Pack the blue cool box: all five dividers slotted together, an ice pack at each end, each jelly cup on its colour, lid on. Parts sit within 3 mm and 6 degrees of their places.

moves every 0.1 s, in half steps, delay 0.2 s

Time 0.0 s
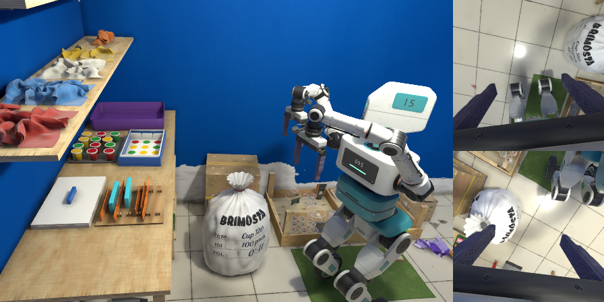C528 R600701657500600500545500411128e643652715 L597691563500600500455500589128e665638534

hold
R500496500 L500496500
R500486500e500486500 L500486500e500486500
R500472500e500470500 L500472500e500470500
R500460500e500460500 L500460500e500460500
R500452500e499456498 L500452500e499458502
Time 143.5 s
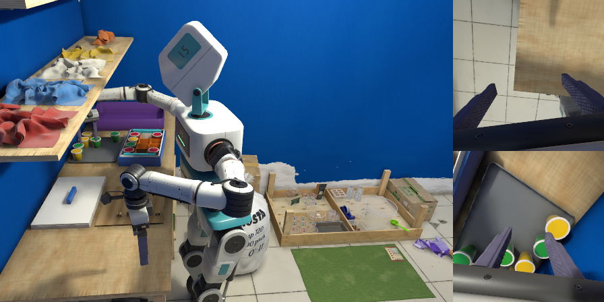C528 R323717661493599512417500445065e402648666 L443703454500600500464500593128e515636434

R451526474508472506500
R473532488505478505500
R489522496
hold
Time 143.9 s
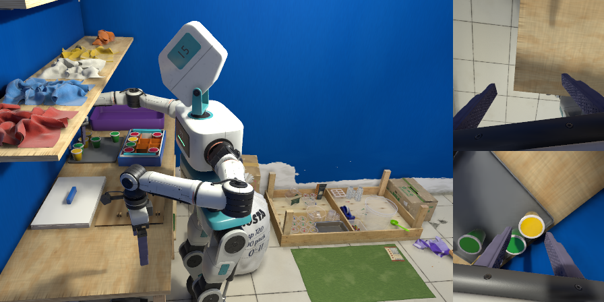C528 R313722655486598514431501428065e396651656 L443703454500600500464500593128e515636434

R500500500500500502500
hold
hold
R500512500498500500497
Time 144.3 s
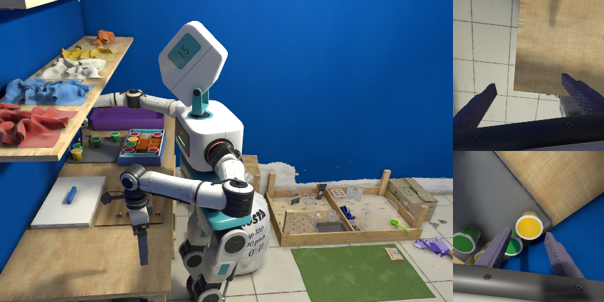C528 R312723655485598515432500427065e396651657 L443703454500600500464500593128e515636434

R500524500
R500528500
R500526498
R500516500
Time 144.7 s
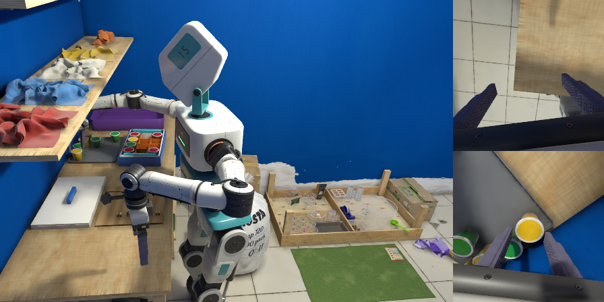C528 R312727655484598514432499427062e396653657 L443703454500600500464500593128e515636434

hold
hold
R500500500500500500497
hold
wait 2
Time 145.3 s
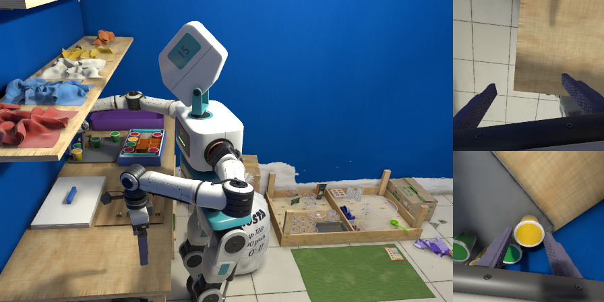C528 R312729655485598514432500427062e396654656 L443703454500600500464500593128e515636434

R500500500500500500497
hold
R500500500500500500497
hold
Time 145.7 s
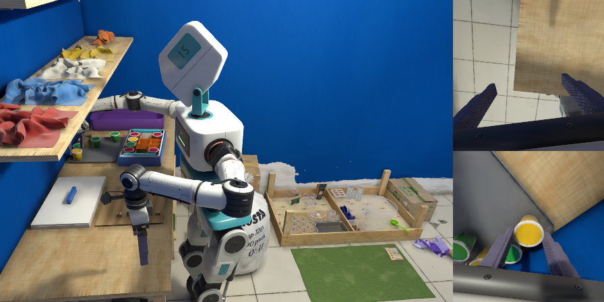C528 R312729655485598514432500427056e396654656 L443703454500600500464500593128e515636434

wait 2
R500484500
R500466500
R500444500
R504430501
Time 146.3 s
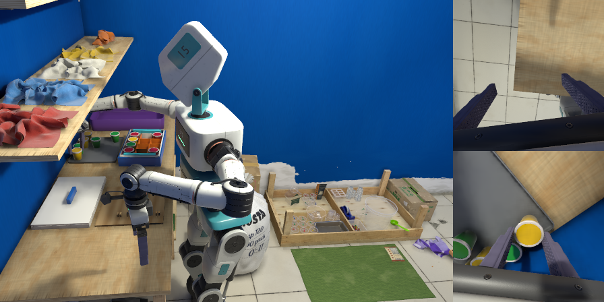C528 R312725655484598514432499427056e397652657 L443703454500600500464500593128e515636434

R522426505500498500500
R545432510e535464556
R572456521500496498500
R594480526500494498500
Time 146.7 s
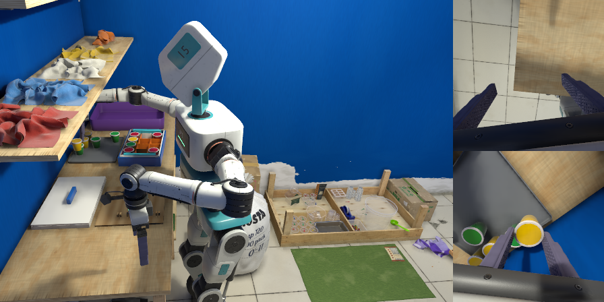C528 R317710656484598514432499426056e401646664 L443703454500600500464500593128e515636434

R603496528500494500500
R604500526500494498500
R604502526500494498500
R602502526500494498500
